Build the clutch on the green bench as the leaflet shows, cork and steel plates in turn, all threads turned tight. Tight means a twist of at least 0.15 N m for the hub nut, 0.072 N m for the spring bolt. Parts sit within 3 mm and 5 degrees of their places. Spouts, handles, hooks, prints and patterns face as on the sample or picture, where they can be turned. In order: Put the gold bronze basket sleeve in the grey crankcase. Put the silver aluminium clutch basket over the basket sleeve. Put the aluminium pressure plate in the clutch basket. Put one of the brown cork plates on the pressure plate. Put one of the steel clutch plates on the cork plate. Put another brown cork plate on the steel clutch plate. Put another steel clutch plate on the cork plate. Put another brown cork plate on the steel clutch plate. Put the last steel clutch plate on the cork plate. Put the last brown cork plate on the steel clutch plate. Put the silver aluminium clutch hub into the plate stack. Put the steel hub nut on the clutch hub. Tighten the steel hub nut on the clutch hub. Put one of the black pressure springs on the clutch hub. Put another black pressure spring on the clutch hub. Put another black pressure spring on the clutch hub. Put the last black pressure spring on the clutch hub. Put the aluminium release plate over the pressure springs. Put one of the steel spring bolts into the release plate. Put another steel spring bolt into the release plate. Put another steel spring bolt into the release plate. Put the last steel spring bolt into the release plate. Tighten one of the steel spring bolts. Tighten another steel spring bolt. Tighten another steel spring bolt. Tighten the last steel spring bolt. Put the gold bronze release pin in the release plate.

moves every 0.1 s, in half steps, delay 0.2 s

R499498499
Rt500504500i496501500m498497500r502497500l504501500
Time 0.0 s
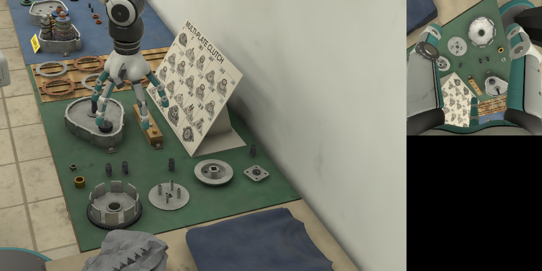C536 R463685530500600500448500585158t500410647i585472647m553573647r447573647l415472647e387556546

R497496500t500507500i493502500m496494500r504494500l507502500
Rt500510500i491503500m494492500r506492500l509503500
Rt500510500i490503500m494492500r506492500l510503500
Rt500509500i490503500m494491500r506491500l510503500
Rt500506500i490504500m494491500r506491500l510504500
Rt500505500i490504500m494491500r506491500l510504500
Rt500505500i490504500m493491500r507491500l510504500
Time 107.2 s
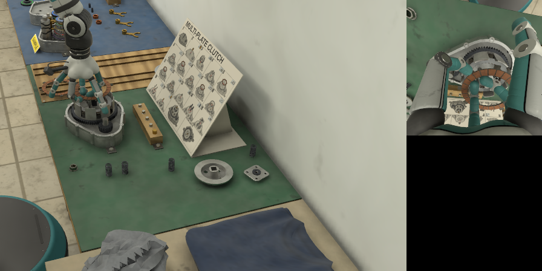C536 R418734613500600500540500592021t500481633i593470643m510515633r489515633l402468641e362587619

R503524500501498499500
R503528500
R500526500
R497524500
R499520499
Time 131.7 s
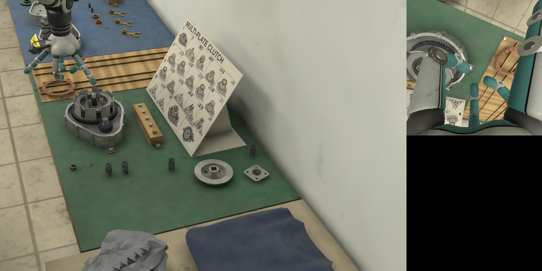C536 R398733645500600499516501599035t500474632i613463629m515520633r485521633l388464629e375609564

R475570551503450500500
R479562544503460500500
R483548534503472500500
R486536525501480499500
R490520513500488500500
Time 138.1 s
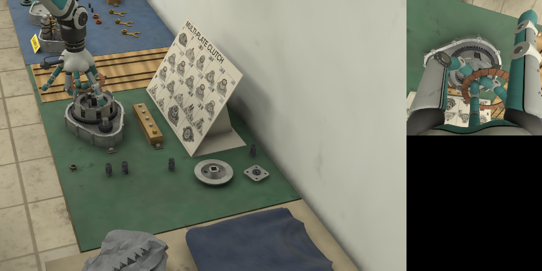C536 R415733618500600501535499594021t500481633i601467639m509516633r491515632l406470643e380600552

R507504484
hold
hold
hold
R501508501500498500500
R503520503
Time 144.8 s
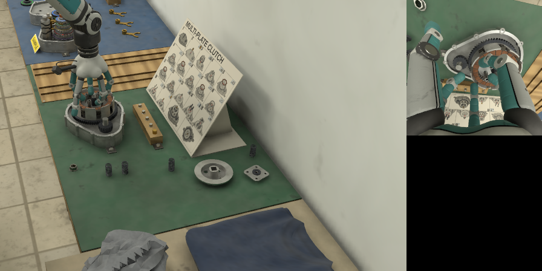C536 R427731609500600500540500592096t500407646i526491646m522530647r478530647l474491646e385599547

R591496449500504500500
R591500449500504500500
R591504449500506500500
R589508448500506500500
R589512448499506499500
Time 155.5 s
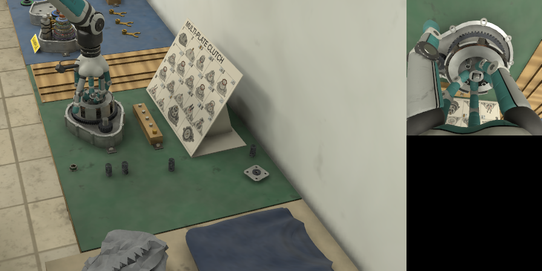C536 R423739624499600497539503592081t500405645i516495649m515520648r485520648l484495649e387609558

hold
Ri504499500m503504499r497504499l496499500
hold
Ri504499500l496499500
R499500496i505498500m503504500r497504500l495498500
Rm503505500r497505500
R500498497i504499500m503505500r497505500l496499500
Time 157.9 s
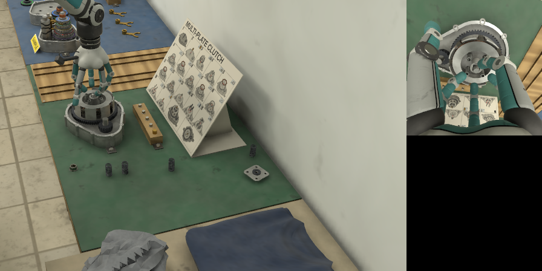C536 R424732624499600497539503592095t500407646i523493647m521530647r478529647l477492647e386606555

R489498421503450500500t500511500m497496500r503496500l499500500
R489506412501440501500t500511500m497496500r503496500
R490514414501434501500t500511500m497496500r503496500
R492522418501432501500t500511500
R490526422500432500500t500511500
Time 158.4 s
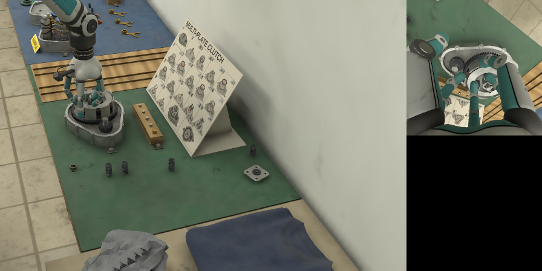C536 R422732605499600498498502600075t500424647i526492647m517524647r482524647l474492647e384598546

R490528422500430500500t500511500
R492530424501430499500t500511500
R492536424501432499500t500511500
R490540425501432499500t500511500
R489544424500436500500t500512500
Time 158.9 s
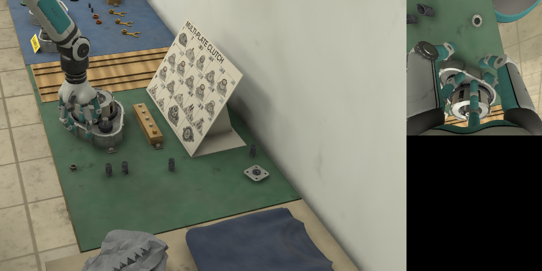C536 R420741585500600499439500579060t500441647i526492647m516522647r484522647l474492647e384594539

R492546426500442500500t500512500
R493540439500456500500t500512500
R494528458500472500500t500511499
R496512479t500511499
R497502492501496499500t500511500
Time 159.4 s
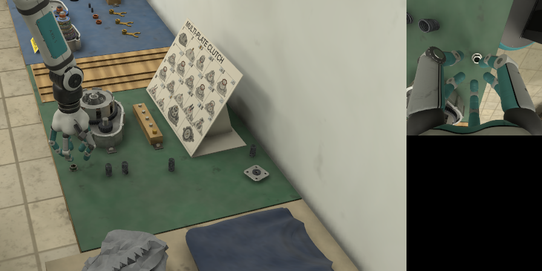C536 R418752567500600500408500540048t500459647i526492647m516522647r484522647l474492647e390595538

Rt500502499i496501498m498497498r503497498l504501498
Rt500510496i483505492m490486492r510486492l516505492
R500500497t500502500i501500500m501500500r500501500l499500500
R500512497497498500500t500502501m503503502r497503502
R499526499497496500500t500500502i509497504
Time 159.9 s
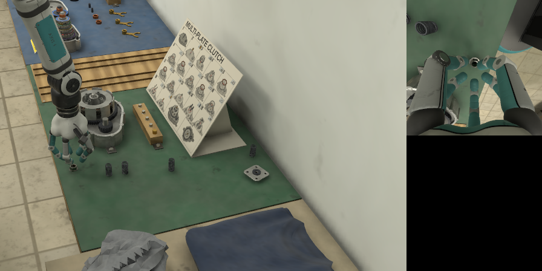C536 R417753566500600501407500536028t500471645i517494643m511515643r489515643l482494643e391596538

R499532499t500505498i493502497m495494497r504494497l507502497
R499530499t500500501i502499501m501502501r499502501l499499501
R500522497t500500501i502499501m501502501r499502501l498499501
R499516499
R499508499
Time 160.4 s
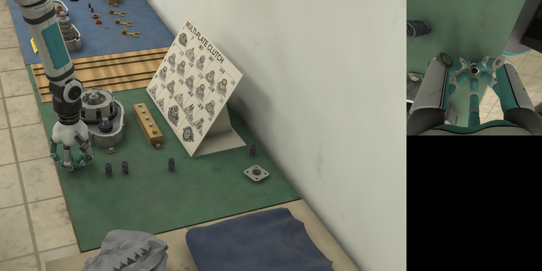C536 R417760566500600499406500535031t500473646i521493645m513518645r487518645l479493645e395600542

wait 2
Rt500502500i499501500m499498500r501499500l501501500
Rt500506500i495502500m497496500r503496500l505502500
Rt500509500i492503500m495493500r505493500l508503500
Rt500506500m497496500r503496500l510503500
Rt500506500i495502500m497495500r503495500l505502500
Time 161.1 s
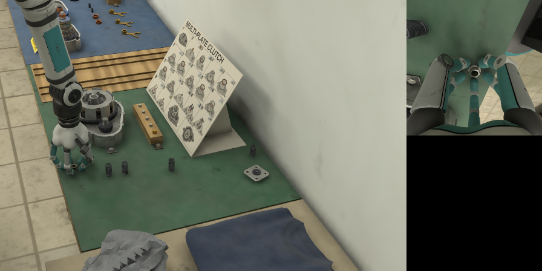C536 R417762566500600499406500535034t500475647i524492647m515520647r485520647l476492647e396602543

Rt500501499i499500499m499499499r501499499l501500499
Rt500507496i491503495m494492495r506492495l508502495
Rt500512494i483505491m489486491r511486491l516505491
Rt500515492i480507488m487482488r513483488l520507488
Rr511485489l518506489
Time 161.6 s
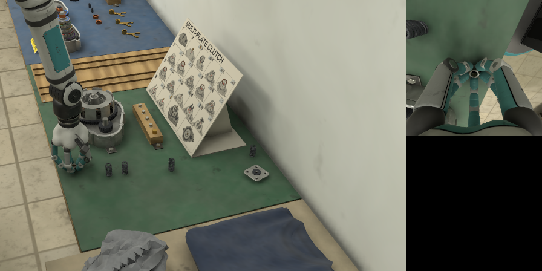C536 R417762566500600499406500535019t500483646i517495646m510514646r490514646l484495646e396602543

Rt500511494i484506490m491485490r509487491l514505491
Rt500509496i487505493m493488493r507490494l511504494
hold
R500496497t500509495m494487492
R499486499i487506492l512504493
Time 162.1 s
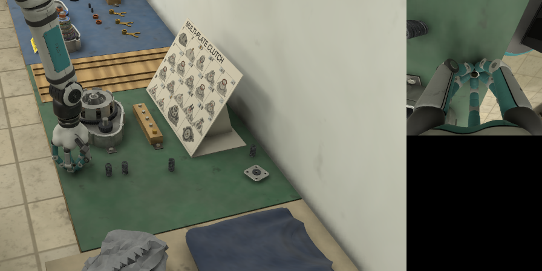C536 R417762566500600499406500535015t500485645i515494645m508513646r491512645l486495645e396602543

R499474501
R501464516500496500500
R504460535500492500500
R506450557500486500500
R507438572500480500500
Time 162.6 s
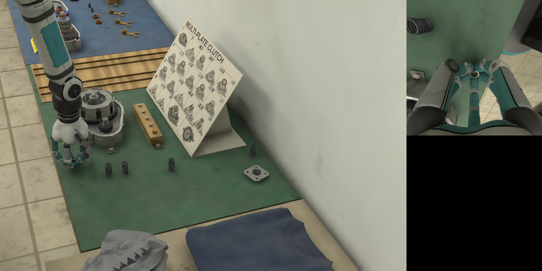C536 R417757567500600499406500534015t500485646i515495646m509513646r491513645l486495645e393599541

R508436582500476500500
R510440589500474500500
R511446593501472501500
R511450596501470501500
R510456598500472500500i487506492m495486492
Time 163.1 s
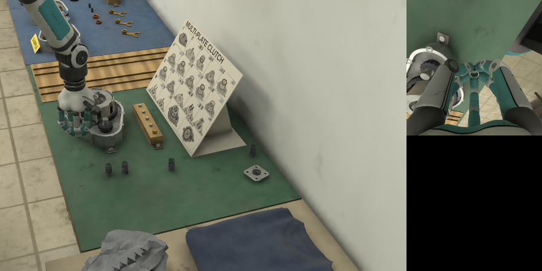C536 R420743587501600499401501516015t500485646i515495646m509513646r491513646l486495645e385596541

R511462599500474500500
R511472596503476500500
R510484589503480500500
R507494569500486500500t500510495i486507491m493486491r508489493
R504502547500492500500
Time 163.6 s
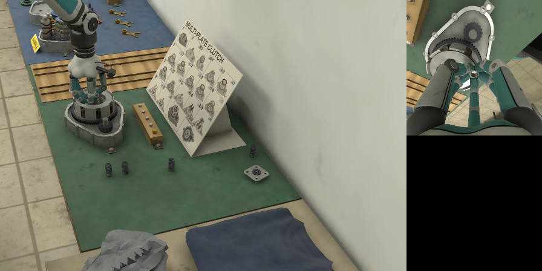C536 R423732614500600499400500490015t500485646i515495646m510513646r491513645l486495645e384600550

R501502521i485507491m493485491l513504493
Rt500511494r508488492l513504492
R500496497
hold
R500500497
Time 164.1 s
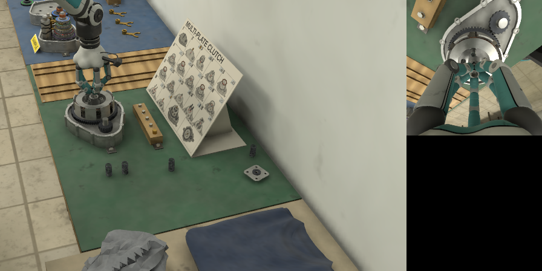C536 R424732625500600499401500483015t500485646i515495646m509513646r491512646l486495645e385606556

R500506497503500500500
R500510497
R500512497
R499510499
R499506499
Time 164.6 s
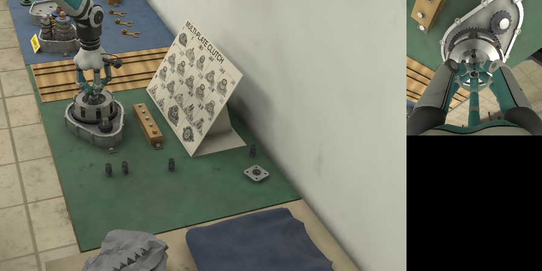C536 R424733625500600500401500483015t500485646i515495646m509513646r491512646l486495645e386606556

Ri484508490m493484490r508489492
Rt500512493i482508488m492483489r509487491l514505492
Rt500513492i481509487m491482488r510486490l515505491
R499500499500504500500m491481487
R499500499500522500500l516505490
R499500499501548501500r510485489
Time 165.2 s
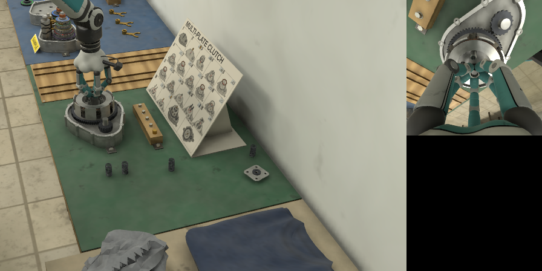C536 R424735625500600500401500484015t500485646i515495646m509513646r491512645l486495645e386607556

R499500499501576501500
R499500499500596500500
R499500499500604500500
R499500499500606500500
R499500499500606500500
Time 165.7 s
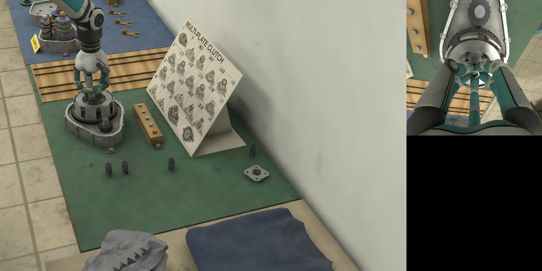C536 R424735625500600500410500543014t500485646i515495646m510513646r492512645l486496645e386607556

R499500499500606500500
R499500499500608500500
R499500499500608500500r509486490
R499500499503606500500
R499500499503606500500
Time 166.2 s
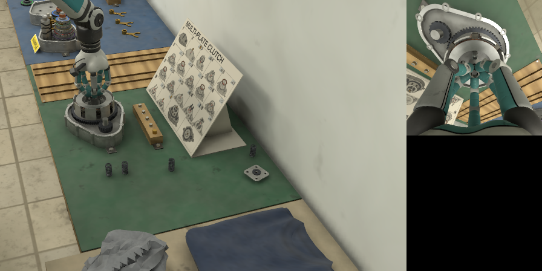C536 R424735625500600500485500599014t500485646i515495646m510512646r492512645l486495645e386607557

R499500499500608500500
R499500499500606500500
R499500499501606501500t501514492i480510486l516504490
R499500499501606501500
R499500499500606500500
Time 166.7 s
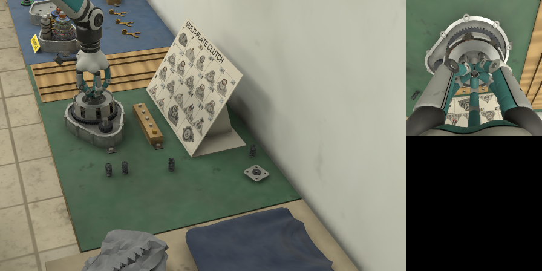C536 R424735625500600500573500568014t500485646i515495646m509512646r492512645l486495645e386607556

R499500499500606500500
R499500499501606501500
R499500499503608500500
R499500499501608499500
R500500500500606500500
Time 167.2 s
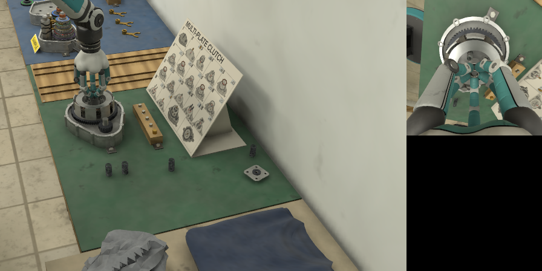C536 R424735625500600500597500478014t500485646i515495646m509512646r491512645l486495645e386607556

R500500500501606501500
R499500499501606501500
R499500499500606500500
R499500499500604500500t501514492r508485490l516503491
R499500499500586500500
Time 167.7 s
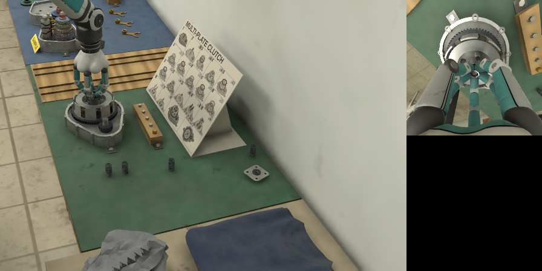C536 R424735625500600500536501407014t500485646i515495646m509513646r491512645l486495645e386607556

R499500499500564500500
R499500499501536499500
R499500499501514499500
hold
hold
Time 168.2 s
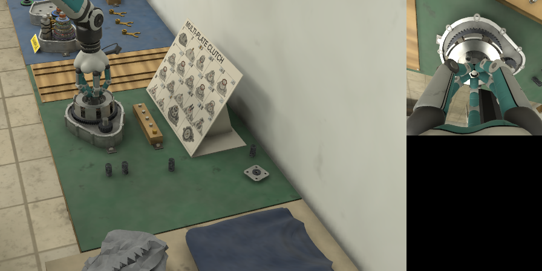C536 R424735625500600500478501402014t500485646i515495646m509513646r491512645l486495645e386607556

R499496499t501510494i485508490m493485491r507489493l512503493
R499494499500496500500t500504498i495503497m498495497r502496498l504501498
R499494499500476500500t500499500i501500500m500501500r500501500l499500500
R499494499500450500500
R499496499500422500500t500499500m500500499r500500499l499500500
R500496497500404500500i500499499m501499499r500500499
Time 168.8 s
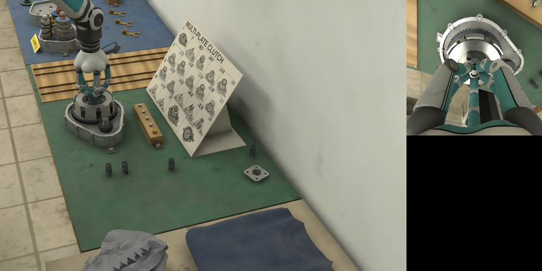C536 R424735625500600500489500401018t500484646i517495646m510515646r490513646l485495646e386607556

R500498497500398500500t500497500i503499500m502500499r500502499l497499500
R500498497500396500500t500497500m502502500r500503499l496499500
R500498497500396500500t500497499m502502500l497499499
R500498497500396500500t500498500r499501500l498500500
R500498497500396500500t500498500i501499500r499501501
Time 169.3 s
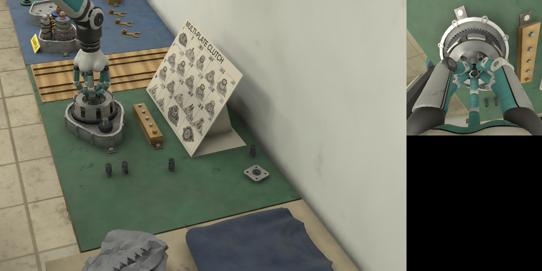C536 R424735626500600500571500429023t500481646i519494646m512516646r489516645l482493646e386607556

R497498497500396500500t500498501i501499500m501501501r499501501l498500501
R497498497500394500500r499501501
R499498499500394500500i501500501r499501501
R500498497500396500500
R500498497500396500500
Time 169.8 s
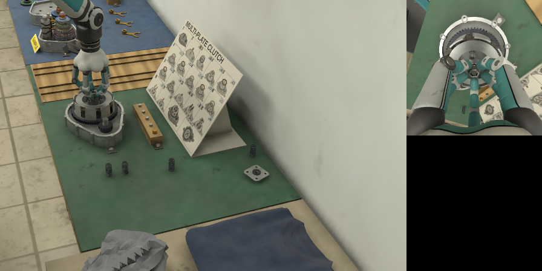C536 R424735625500600500598500519027t500478646i520493646m513518647r488517646l479493646e386607556

R500496497500396500500
R499496499500396500500
R497498497501396499500
R497498497501396499500
R500498497500396500500
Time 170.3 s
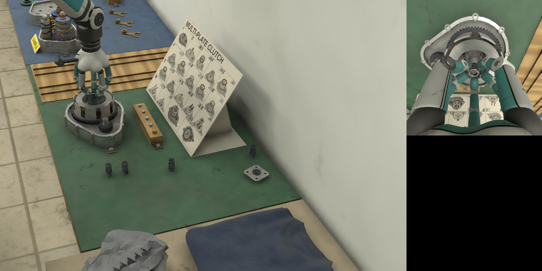C536 R424735626500600500541500591028t500478646i521493647m513518647r487518647l479493646e386607556

R500498497500394500500
R500498497500394500500
R499496499500396500500
R499498499499396499500
R499498496500396497500
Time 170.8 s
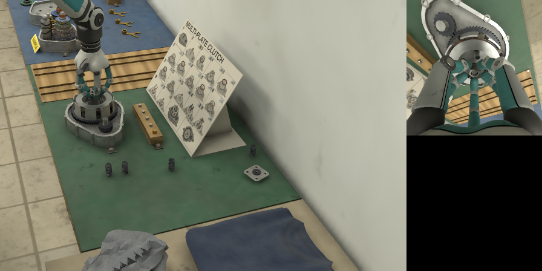C536 R424735626500600500447499585028t500478646i521493647m513518647r487518647l479493646e386607556

R499498496501396499500
R499498499500396500500
R499498499500396500500
R499498499500396500500
R499496496500396500500
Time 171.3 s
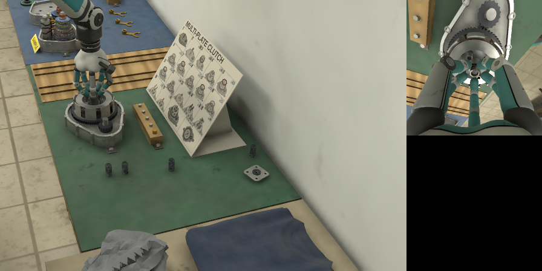C536 R424735625500600500401500515028t500478646i521493647m513518647r487518647l479493646e386607556

R499498496500408500500
R500498497501426499500
R500498497501454499500
R499496499500482500500
hold
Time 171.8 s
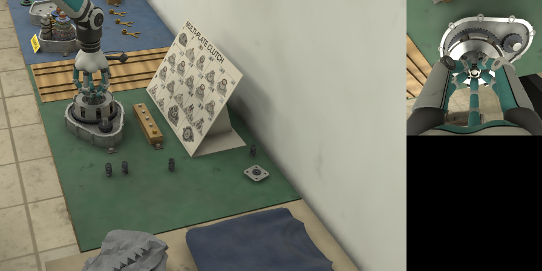C536 R424735625500600501427501431028t500478646i521493647m513518647r487518647l479493646e386607556

hold
R499498496
R497498494
hold
R497498497
hold
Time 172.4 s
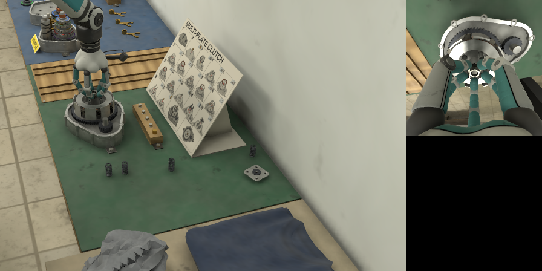C536 R424735625500600500430500429028t500478646i521493647m513518647r487518647l479493646e386606556

hold
Rt500501500i498501500m499499500r501499500l501500501
Rt500504500i495502500m497496500r503496500l504501501
Ri494502500
Rt500505500i494502500m497496500r503496500l505502500
Rt500505500i494502499m497496500r503496500l506502499
Rt500499500i499500499m497496500r503496500l506502499
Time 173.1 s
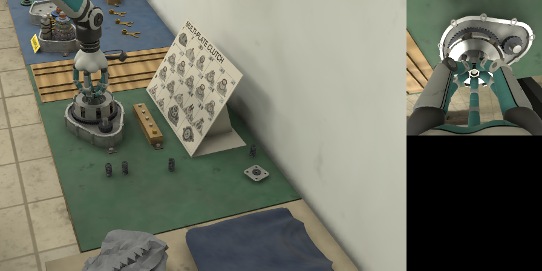C536 R424735625500600500430500429021t500481646i517495647m511515647r489515647l482494647e386606556

Rt500501499i496501498m499498499r501498499l502501499
Rt500505497i491502495m496494496r504494496l508503496
Rt500510496i486504493m493491493r506491493l512504493
Rt500509496
R499498499500504500500
R499498499500524500500
R499498499500550500500
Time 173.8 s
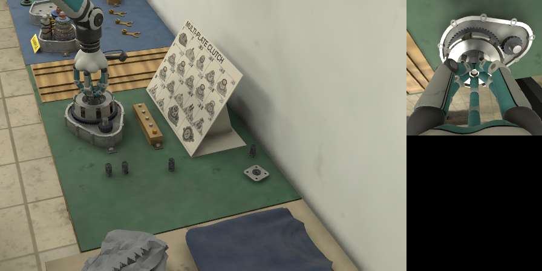C536 R424735625500600500430500429015t500484647i515495647m509512646r491513646l485495647e386606556

R497498497500576500500
R499498496500594500500
R499498496500602500500t500509496i486505493m493491494r505490494l513504493
R499498496500604500500t500510495i484505491m491489492r507488493l516504491
R497498497500606500500t500511494r507487492l516505490
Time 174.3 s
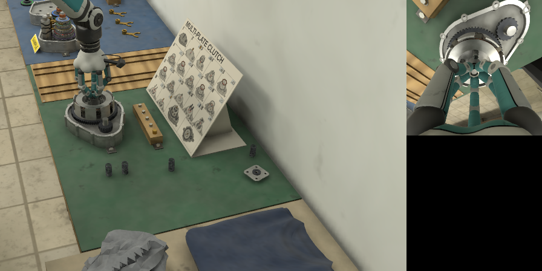C536 R424735625500600500404500474015t500484646i515495647m509512646r492513646l485495647e386606556

R497498497500606500500m491488492l517505490
R497498497500604500500m492488492l516505490
R497498497500604500500
R497498497501606501500
R499498496501606501500
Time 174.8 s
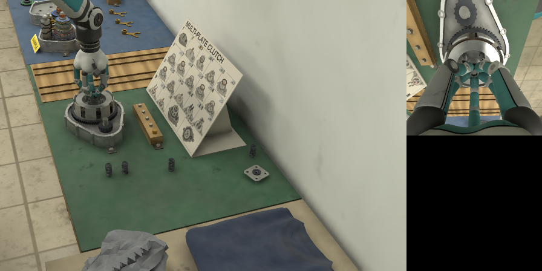C536 R424735625500600500418500557015t500484646i514496647m509512646r491513646l484495647e386606556

R499496496500604500500
R497496497500604500500
R497498497500604500500
R497496497500604500500
R497496497500606500500
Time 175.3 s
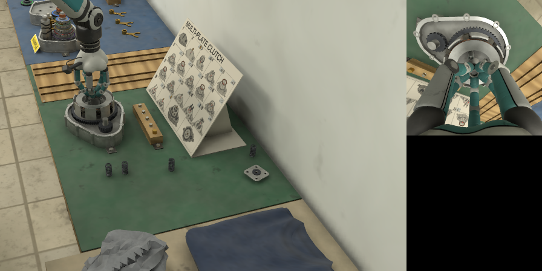C536 R424735625500600500510500599015t500484646i514496647m508512646r491513646l484495647e386606556

R497498497501606501500r507486491
R497498497501604501500
R497496497500604500500
R497496497500604500500
R497498497500606500500
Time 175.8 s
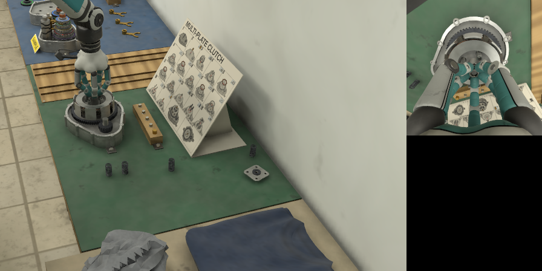C536 R424735625500600500588500548015t500484646i514496647m509512646r491513646l484495647e386607556

R497498497500606500500
R497496497500604500500
R497496497501604499500
R497498497501606499500
R497496497500606500500r506485492l517505490
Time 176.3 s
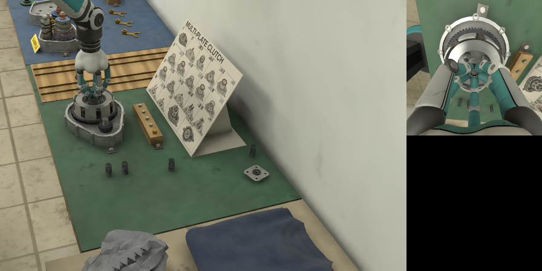C536 R424735625500600500589500455015t500484646i514496647m509512646r491513646l484495647e386607556

R497496497501604501500
R497498497500604500500
R497498497500592500500
R496496499500574500500
R497496497500546500500
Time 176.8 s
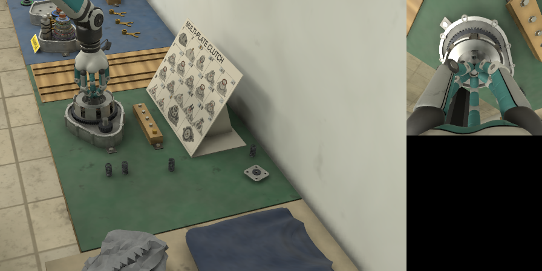C536 R424735625500600500513500401015t500484646i514496647m509512646r491513647l485495647e386607556

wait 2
Rt500509495i486504492m493489493r505487492l515505491
Rt500504498i493502497m497495497r502494497l507502497
Rt500499500i500500501m500501500r500501500l500500501
Ri501500500l499500500
R499498499m500501500r499501500
Rt500500499i500500499l499500499
